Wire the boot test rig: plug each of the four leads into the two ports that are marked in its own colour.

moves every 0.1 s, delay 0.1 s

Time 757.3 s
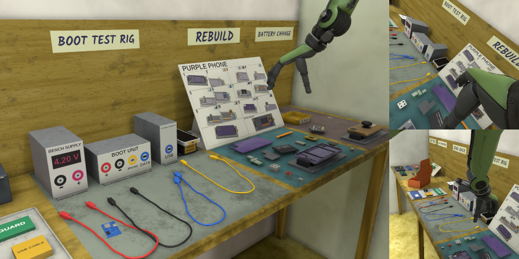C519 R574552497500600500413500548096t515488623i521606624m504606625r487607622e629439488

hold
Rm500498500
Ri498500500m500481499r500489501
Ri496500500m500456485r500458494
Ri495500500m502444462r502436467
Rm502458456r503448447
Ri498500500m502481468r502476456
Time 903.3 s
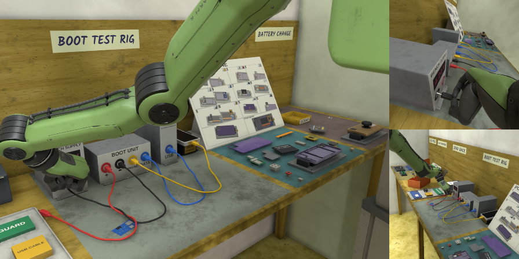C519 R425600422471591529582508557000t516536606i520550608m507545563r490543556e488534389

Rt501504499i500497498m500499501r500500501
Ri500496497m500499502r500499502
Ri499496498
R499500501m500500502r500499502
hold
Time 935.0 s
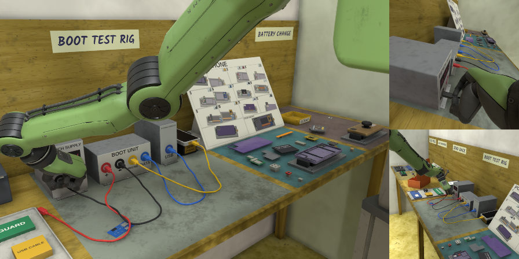C519 R423600423470592527582510557000t516539606i519555608m507545563r490543556e484532388

R496499504
R497499503t503506496i502491495m500500502r500499502
Rt502501499i501498499m500499504r500499505
Rt502498500i500502500m500497508r500497509
Rt501497501i499503500m499499508
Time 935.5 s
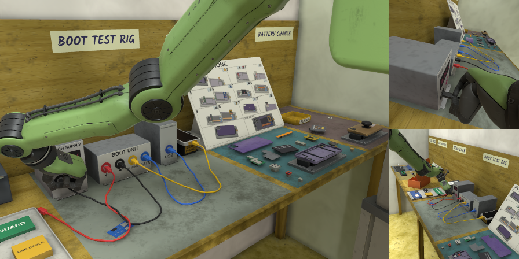C519 R423600423470591527582510557000t517539605i519555608m507544567r490542561e485532388

Rt501497501i499503500m499500507
Rt501494501i499506500r500500502
R500500502500500499500t502493502m500500502
R502501500i499505501
Rt500499500i500501500
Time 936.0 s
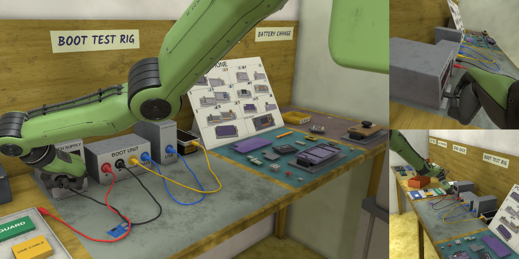C519 R423600424470591527582509557004t518533607i518561607m506544574r490540566e485532388

Ri500499500
hold
hold
R502491498502501499500t500498500i500502500
R505481495503501499500
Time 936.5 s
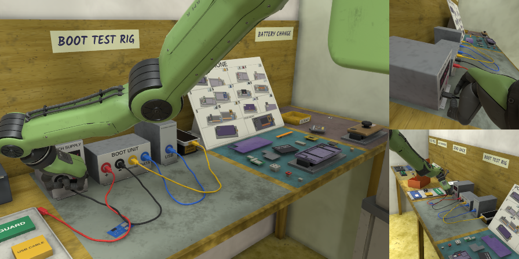C519 R423600423471592528582509557004t518533606i518561608m506543574r490540566e485533388

R510476489504497497500t500498500
R515477484503492496500
R520484484502488494500
R524493487501485492500
R525499489500484491500
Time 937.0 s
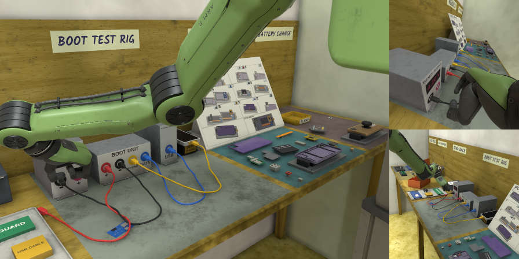C519 R431590417474592529574500567007t518531606i518563608m506543574r490540566e494536394

R524502489499485491500
R524504487499485493500
R525505484498484494500
R527508481497483494500
R530510479496484493500
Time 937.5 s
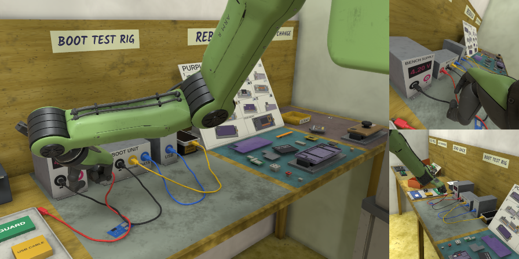C519 R444592410479596521552493585007t518531606i518563608m506543574r490540566e509539400

R531512479495486494500
R529512480495489494500
R524510484496492495500
R517507489497494497500
R509504493
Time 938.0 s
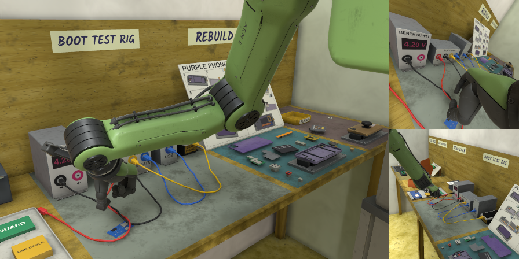C519 R459597400486599509531496595007t518531606i518563608m506543574r490540566e524542403

R503502497499499499500
hold
hold
hold
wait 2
R499500500
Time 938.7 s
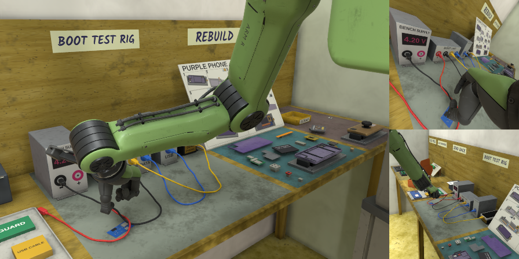C519 R460598400486599508530496595007t518531606i518563608m506543574r490540566e525542403

hold
hold
hold
B500500505
B500500519
B500500535
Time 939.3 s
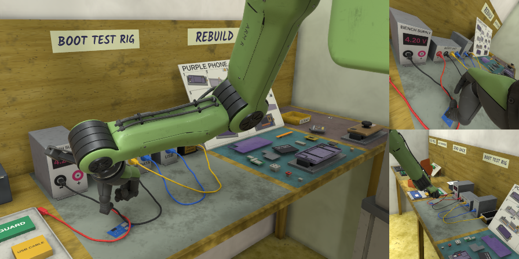C519 R459598399486599508529496596007t518531606i518563608m506543574r490540566e524542403

R499500499 B500500541
B500500532
hold
hold
hold
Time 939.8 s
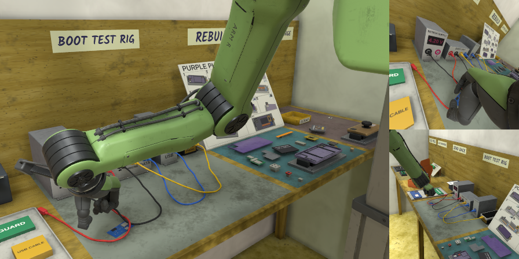C519 R452598387486599507520496598007t518531606i518563608m506543574r490540566e516542398

hold
hold
hold
R497506500499500501500
R494513501498499502500
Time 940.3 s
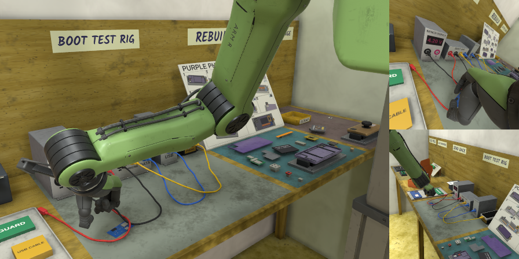C519 R452599388485599506520497598007t518531606i518563608m506543574r490540566e517542398

R491519501497499502500
R491520501497500501500
R493520501498501500500
R496518502498501499500
R498514501499500498500
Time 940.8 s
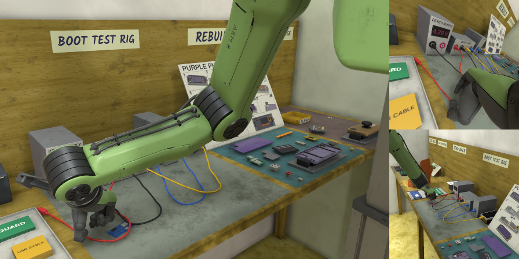C519 R449608388484599502520501598007t518531606i518563608m506543574r490540566e516543395

R499510501499500498500
hold
R500502500
R500502500500500499500t500504501i500497501
Ri500496501
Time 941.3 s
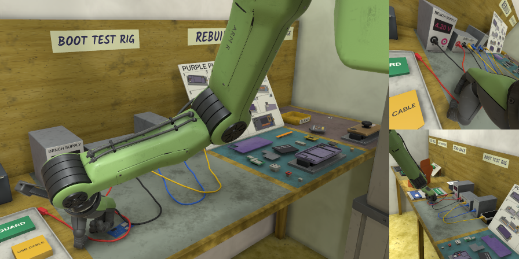C519 R448611389486599501520502598007t518531606i518563607m506543574r490540566e515544393

hold
Rt500503500i500496500
Ri500496500
Ri501496501
Rt500502501i501496501
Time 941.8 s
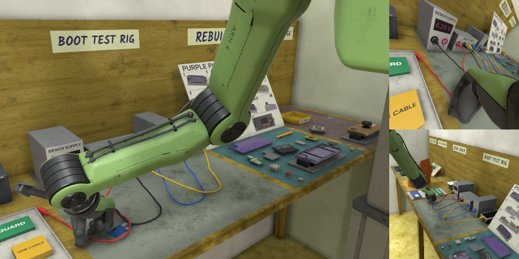C519 R448611389487599501520502598000t518536606i519557607m506543574r490540566e514545393

Ri500496501
Rt500502501i500496501
Rt500502500i500496500
Rt500502500i501496500
Rt500504500i501496499
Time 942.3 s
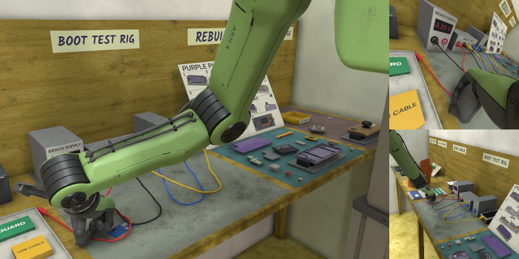C519 R448611388487599501520502598000t518538606i519552608m506543574r490540566e514545393

Ri500496499
Rt500501499i500498499
Rt500504497i500495497m500500498r500500498
Rt501507496i501493496m500500497r500500497
Rt501508496i502492496m500500497
Rm500500497r500500497
